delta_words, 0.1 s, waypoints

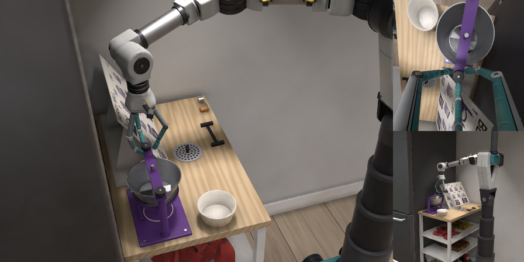R -186 922 1106, 0 100 0, -100 0 8, 36, tips 0 -24 199, 21 12 199, -22 12 199. Base. Camera 1109, -2 62 79, 100 4 0

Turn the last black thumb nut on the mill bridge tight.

R left 1 tipaway 0 close 1t500502500i499499500m502499500 B500500500
